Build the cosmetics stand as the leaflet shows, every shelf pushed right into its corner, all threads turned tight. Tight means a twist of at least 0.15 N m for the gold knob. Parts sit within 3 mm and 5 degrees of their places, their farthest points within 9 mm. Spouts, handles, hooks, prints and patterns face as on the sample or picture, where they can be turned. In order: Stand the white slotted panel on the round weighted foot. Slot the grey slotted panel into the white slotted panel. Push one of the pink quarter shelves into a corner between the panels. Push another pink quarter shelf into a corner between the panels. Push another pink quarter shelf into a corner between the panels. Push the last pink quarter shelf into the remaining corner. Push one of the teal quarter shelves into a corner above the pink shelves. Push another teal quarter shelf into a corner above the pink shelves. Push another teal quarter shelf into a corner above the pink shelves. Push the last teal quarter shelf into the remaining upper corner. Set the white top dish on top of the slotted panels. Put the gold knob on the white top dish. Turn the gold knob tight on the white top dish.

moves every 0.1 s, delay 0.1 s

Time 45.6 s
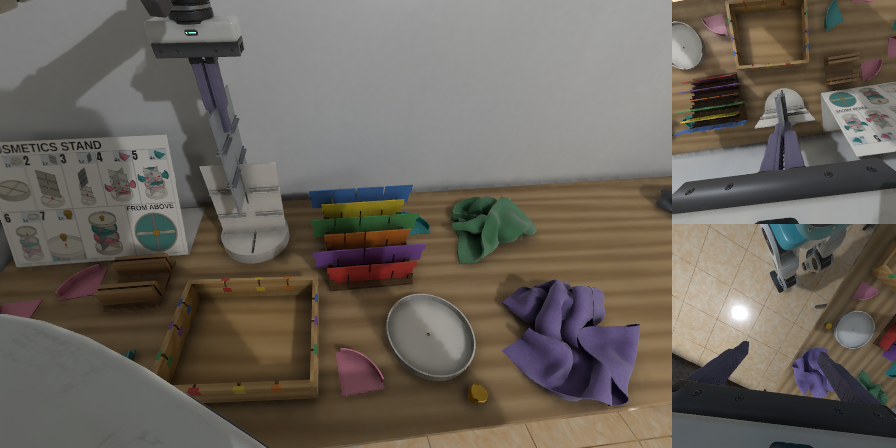C544 R595566250500600500455500589128e630528190 L449567383500600500400500491004e414510318

L500508500
hold
hold
L500501500
hold
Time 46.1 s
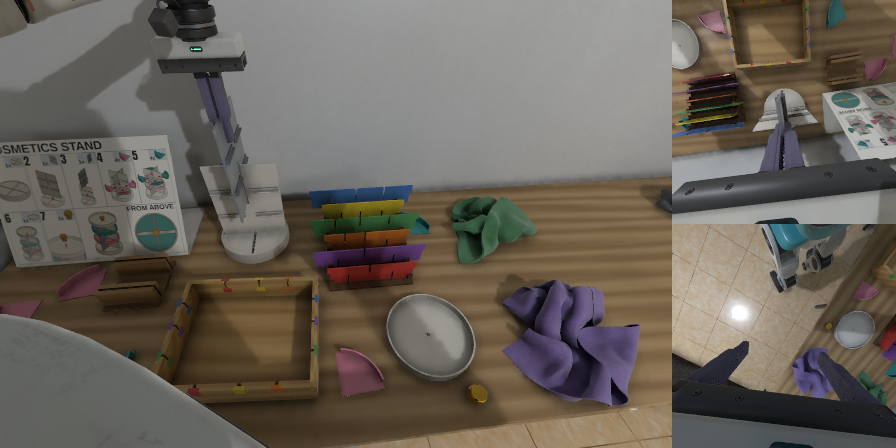C544 R595566250500600500455500589128e630528190 L449571383500600500400500491004e413513318

hold
L500502500499501500500
L499503500499502500500
L499504499500502500500
L500505499
L500506500
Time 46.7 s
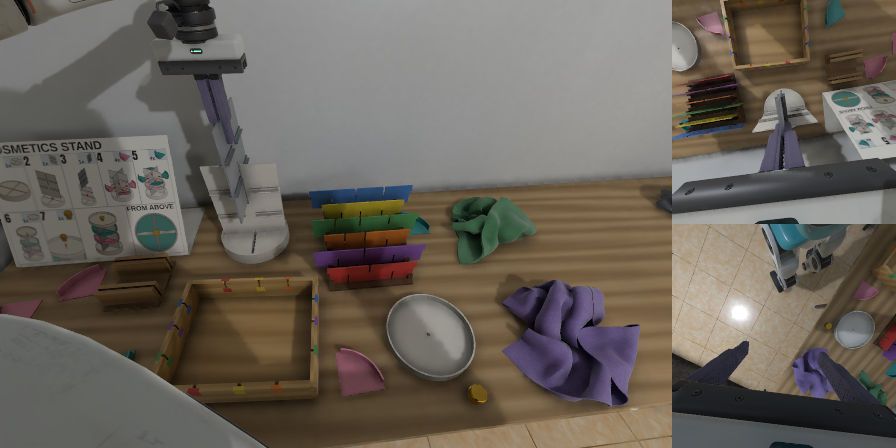C544 R595566250500600500455500589128e630528190 L449572383500600500400500493004e412514318

L500506500
L500506500
L500506500
hold
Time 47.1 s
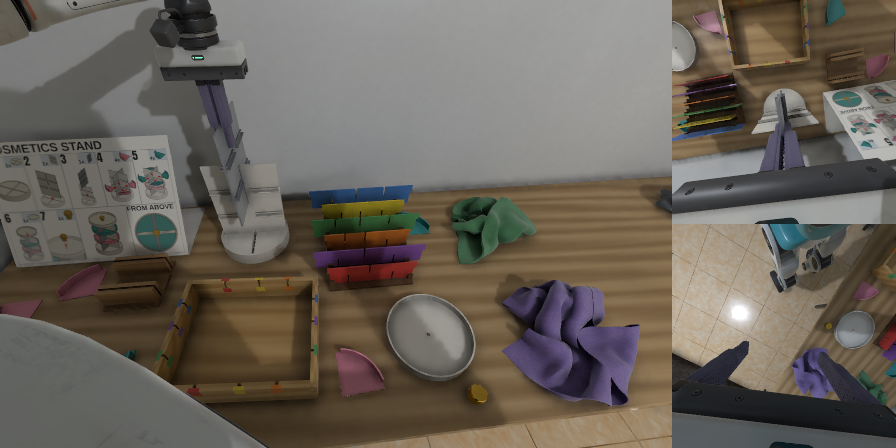C544 R595566250500600500455500589128e630528190 L449574383500600500400500493004e412515319

L499504500
L499502500499500500500
hold
hold
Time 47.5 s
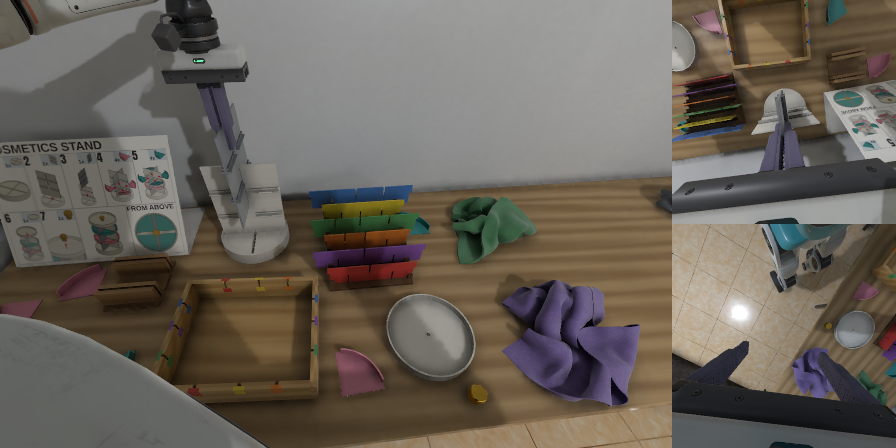C544 R595566250500600500455500589128e630528190 L449575383500600500400500494004e412515318

L499508500
L499515499
L499524499
L499531499e495516502
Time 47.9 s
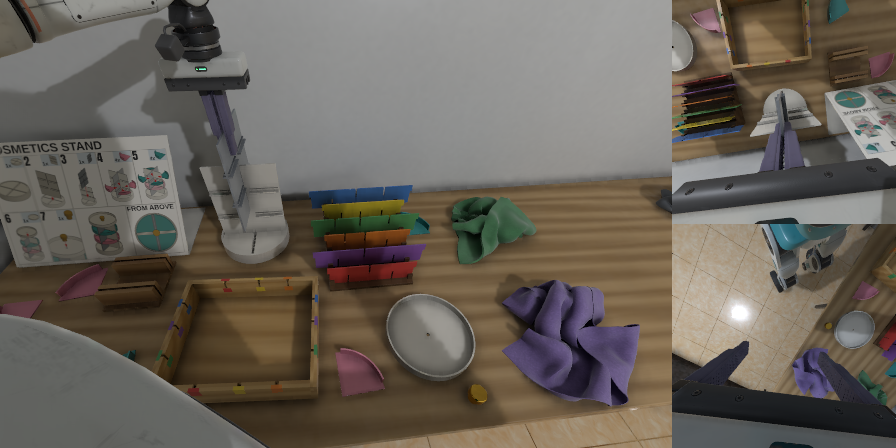C544 R595566250500600500455500589128e630528190 L449579383500600500400500494004e411516319

L499534499
L499533499
L499527499
L499520499500500500500
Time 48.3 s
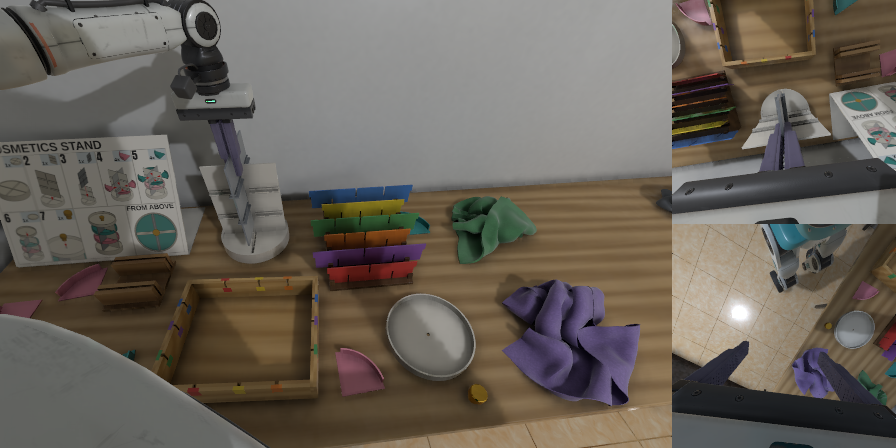C544 R595566250500600500455500589128e630528190 L449592383500600500400500494004e409522319

L498512499
hold
L499502499
hold
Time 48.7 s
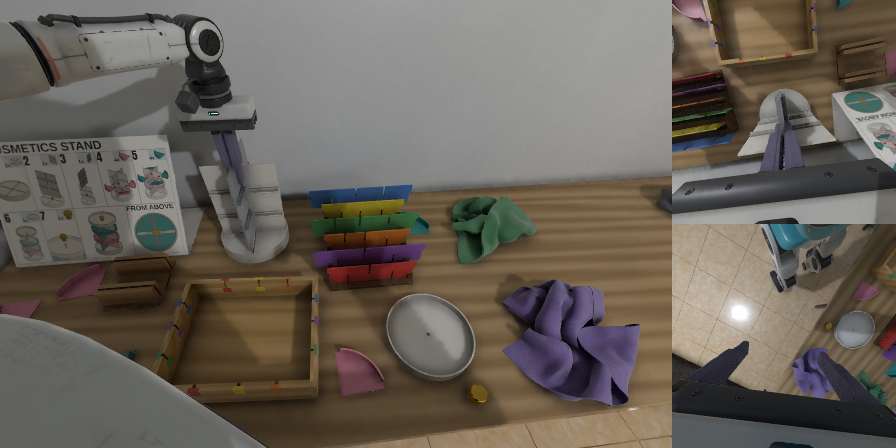C544 R594566250500600500455500589128e630528190 L449596383500600501400500494004e408524319

hold
L498502500
L498503500
L498505500499499500500
L498507499
L498508499
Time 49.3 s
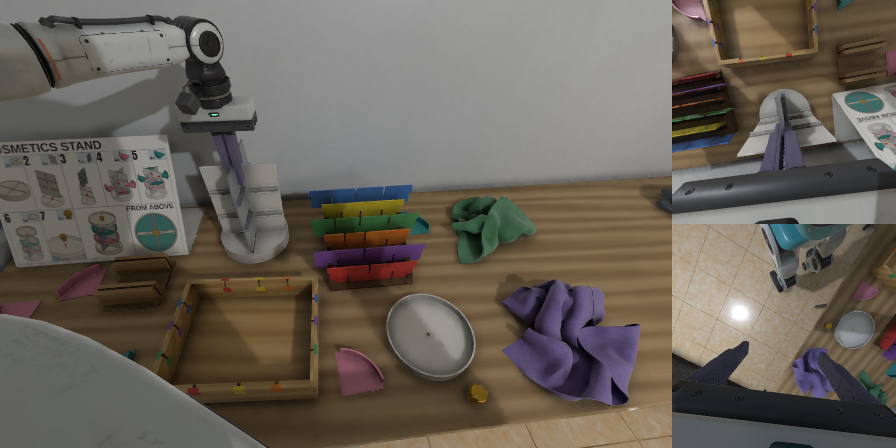C544 R594566250500600500455500589128e630528190 L449596383500600501400500494004e408524319

L498508499
L498507499
L498509500
L498511500
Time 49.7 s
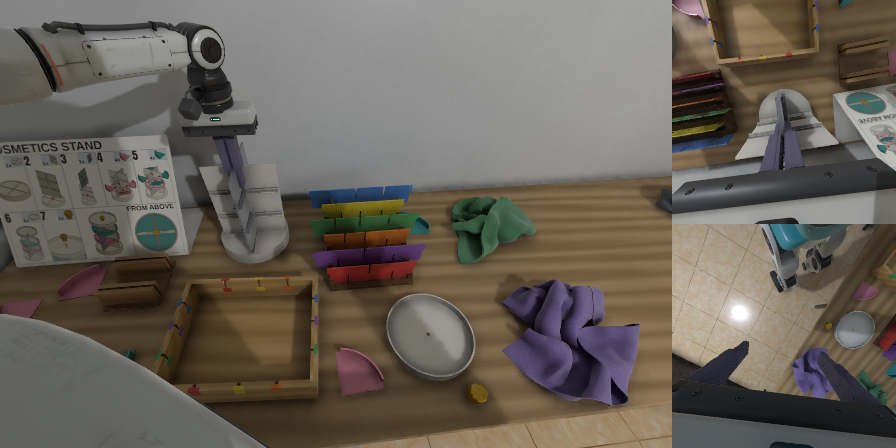C544 R594566250500600500455500589128e630528191 L449598383500600502400500493004e408525320

L498513500
L499501502500500500500
L499501502498500500500
L499501502
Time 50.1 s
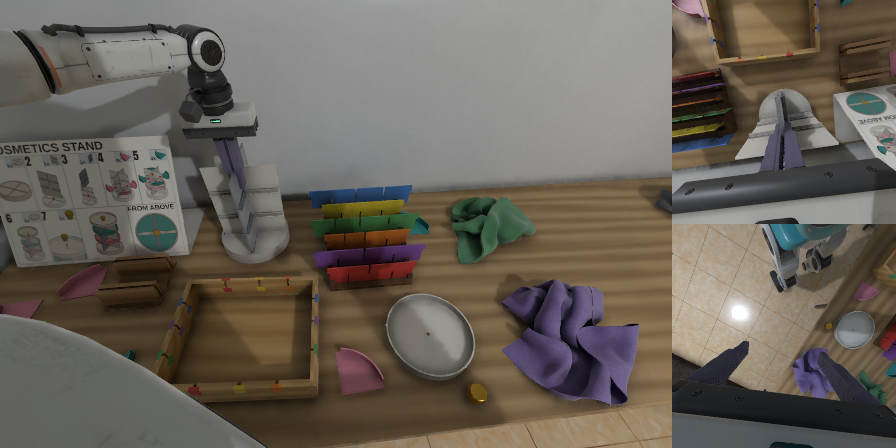C544 R595566250500600500455500589128e630528191 L449598383500600502400500493004e407525319

hold
hold
hold
L499500499
L498498499498500501500
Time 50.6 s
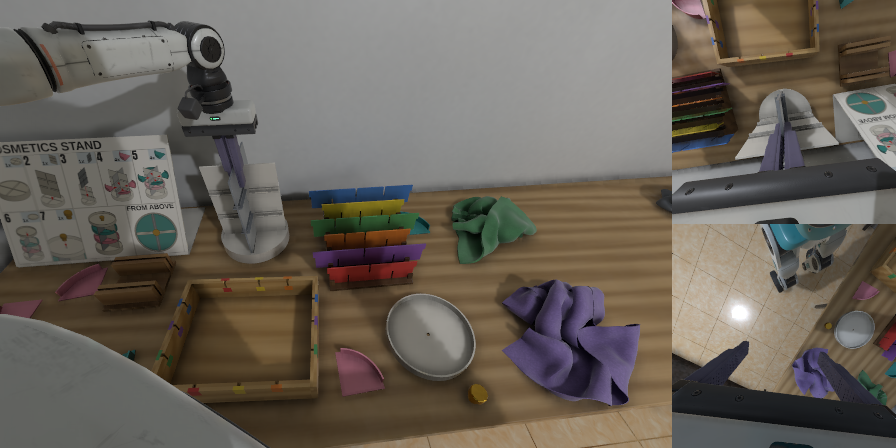C544 R595566250500600500455500589128e630528190 L449598383501600501400501493004e408525319

L499496500
L499495500499500500500
L500495499
hold
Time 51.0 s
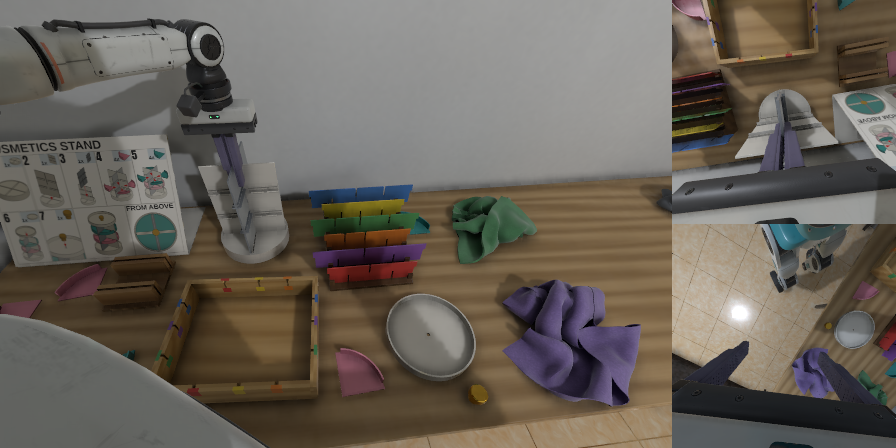C544 R595566250500600500455500589128e630528190 L449598383500600500400500493004e408525319

hold
hold
hold
hold
L499498498
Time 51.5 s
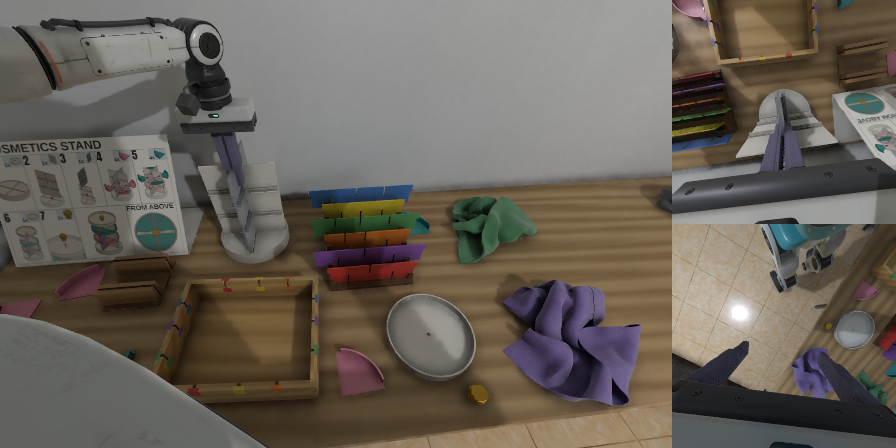C544 R595566250500600500455500589128e630528190 L449597383500600500400501493004e408525319

L499500498
L499502498
L499505499
L499507499
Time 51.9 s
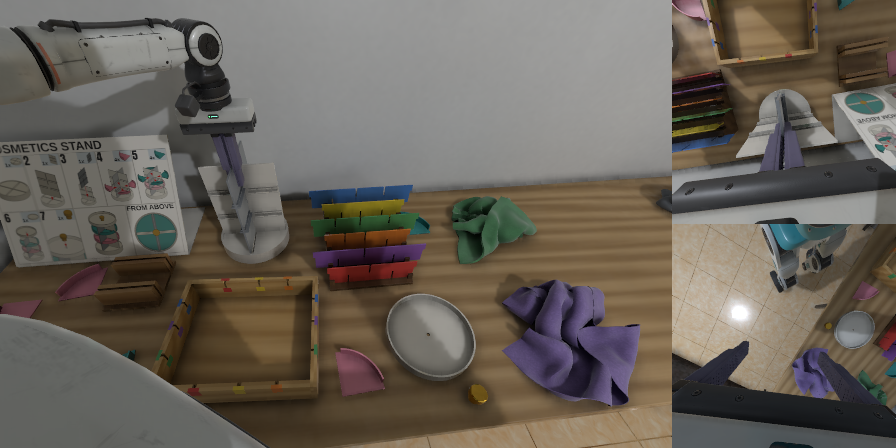C544 R595566250500600500455500589128e630528190 L449597383501600501400501493004e407525319

L499508499
L499508499
L499509499
L499510499
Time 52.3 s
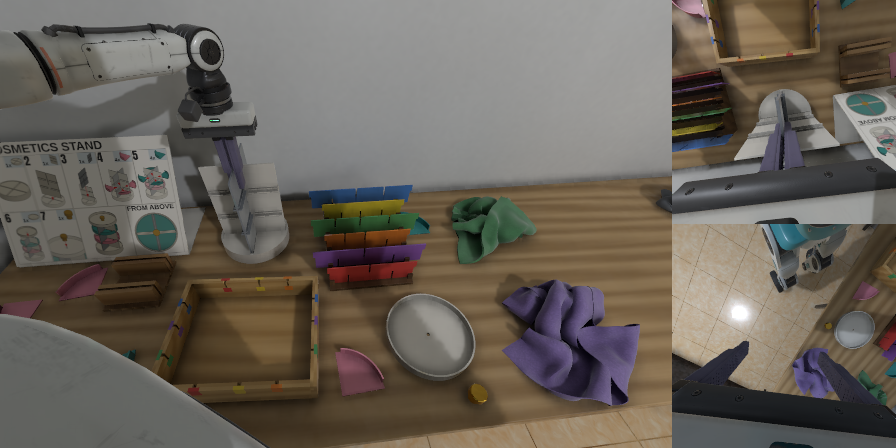C544 R595566250500600500455500589128e630528190 L449599383501600501400501492004e407526320

L499509499
L499508499
L499508499
L499511499
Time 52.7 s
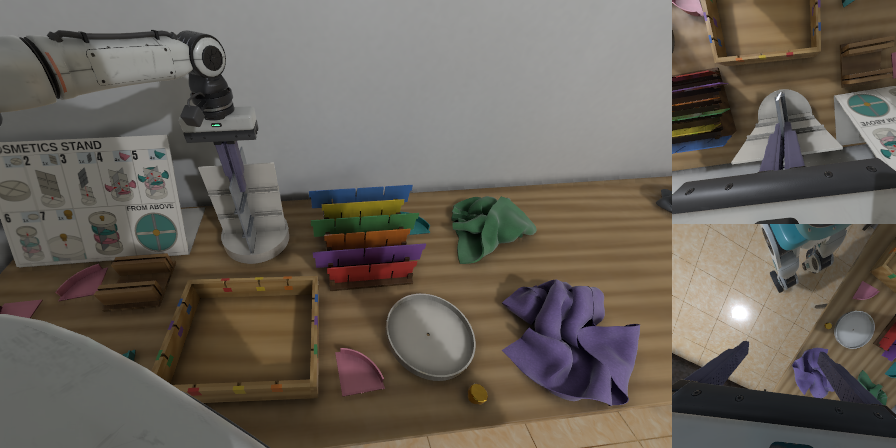C544 R595566250500600500455500589128e630528190 L449601383501600501400501492004e408526320

L499512499
L499500500500501500500
L499500499
hold
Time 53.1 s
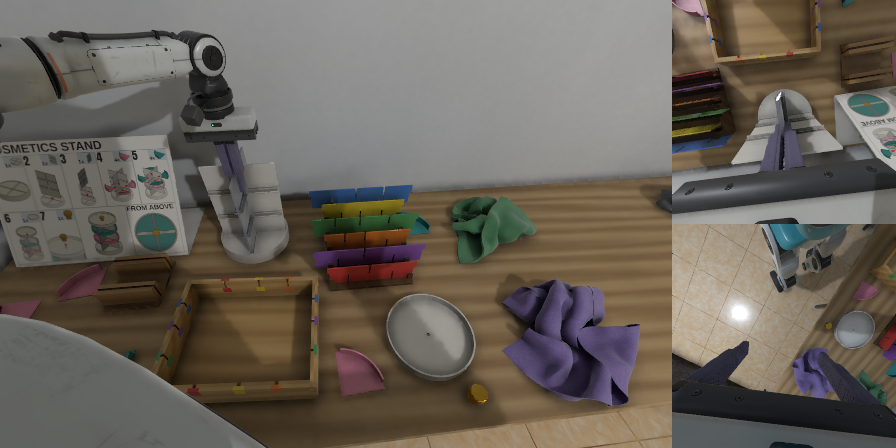C544 R595566250500600500455500589128e630528190 L449601382501600501400501492004e408526319

hold
hold
hold
L499501499499501500526
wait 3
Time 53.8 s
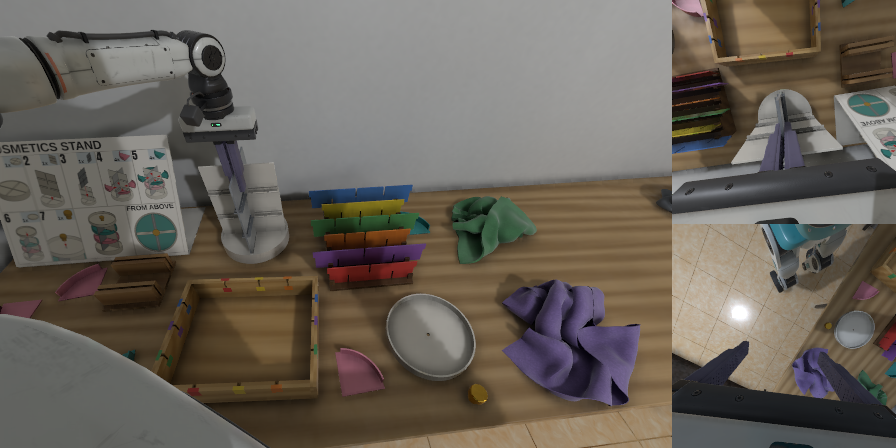C544 R595566250500600500455500589128e630528190 L449601383501600501400501492004e407527320

hold
hold
hold
hold
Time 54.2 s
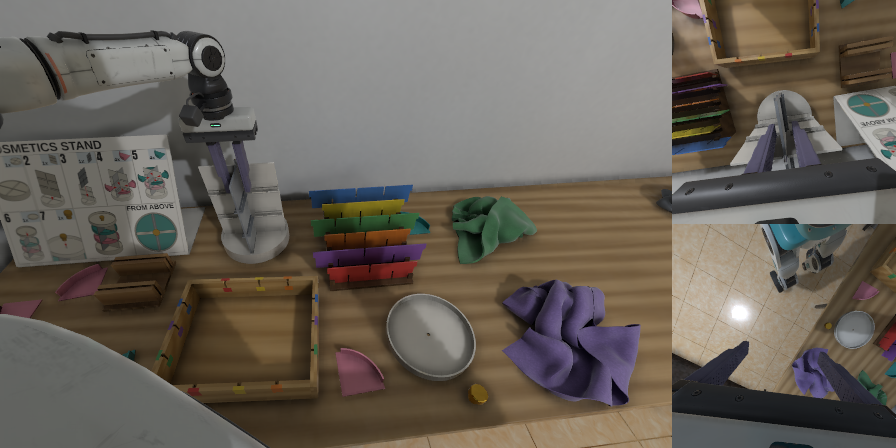C544 R595566250500600500455500589128e630528190 L449601382501600500400501493030e408527320

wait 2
L500494500
L500487500
L500479500500501500500
L500472499
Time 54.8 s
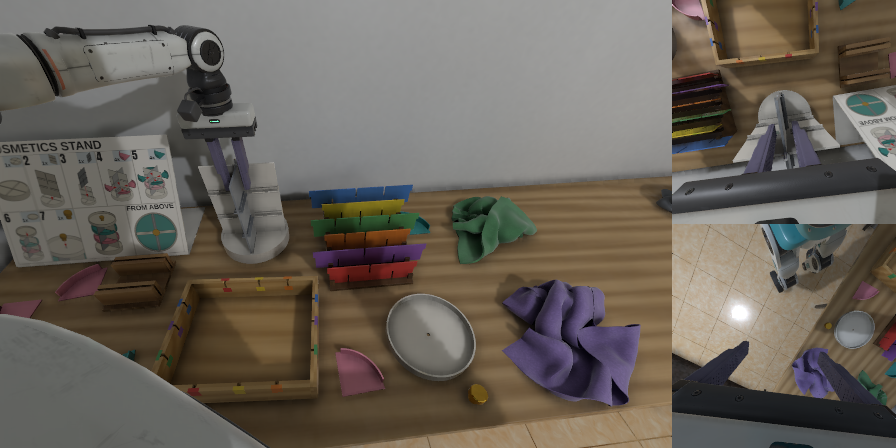C544 R595566250500600500455500589128e630528190 L449598382501600500400501493030e408526319

L498469495500502500500
L493470490500503500500
L483480480500505501500e479496484
L472491472500506501500e468504477
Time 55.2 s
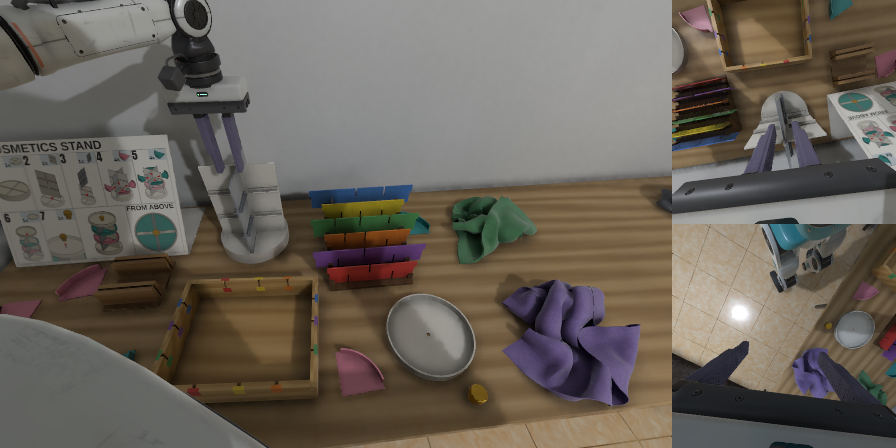C544 R595566250500600500455500589128e630528190 L447586380501600500400501496030e405523317

L462504474499507500500
L454515482499508500500
L451521487499508500500
L451521488499508500500
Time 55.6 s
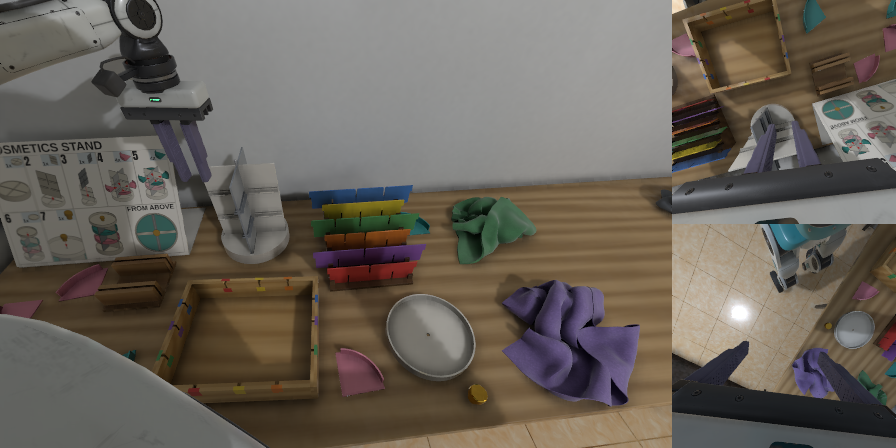C544 R595566250500600500455500589128e630528190 L431587370500600500400500507030e391528307

L451521488500508500500
L451521488500507501500
L451522488500507501500
L451523489500508501500
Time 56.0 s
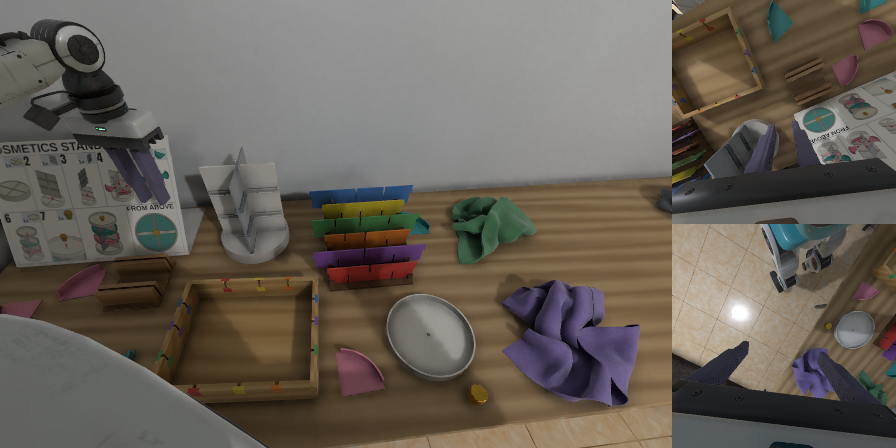C544 R595566250500600500455500589128e630528190 L410596365501600500402501519030e381539296

L452523490500508501500e491518480
L452524491500508501500e493518483
L453526491500508500500e494514485
L454527491500508500500
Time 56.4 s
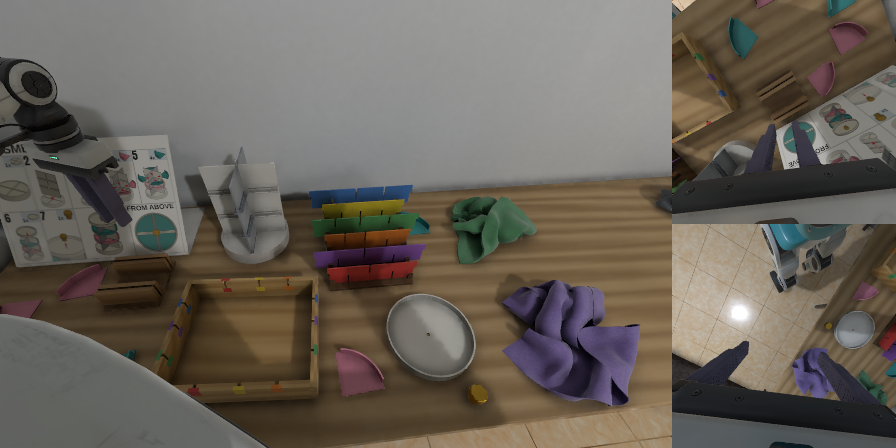C544 R595566250500600500455500589128e630528190 L388606360500600500405500531030e376547286

L454529493500508501500
L455530494500507501500
L456531494500507501500
L458531495501508501500
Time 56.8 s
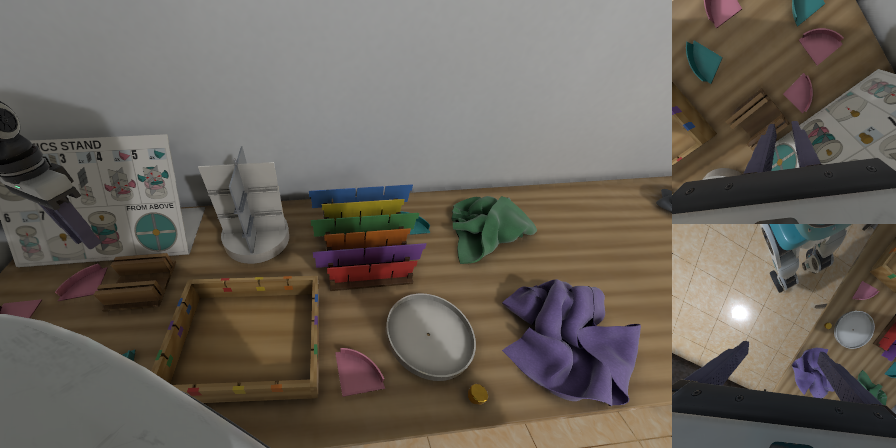C544 R595566250500600500455500589128e630528190 L367619357501600499409501541030e375549283

L462529497501507501500
L469526498500506501500e507488517
L478518499500504501500e507488517
L486510500501502501500
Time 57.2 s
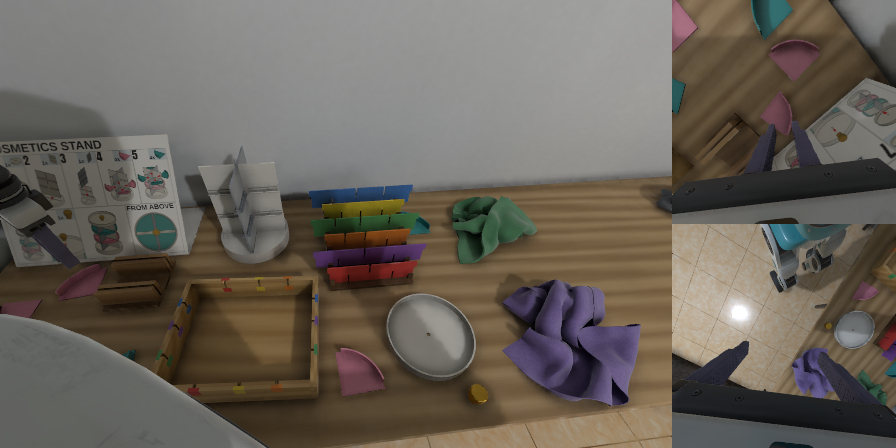C544 R595566250500600500455500589128e630528190 L351632355500600499414501551030e377546288

L493505500
hold
hold
hold
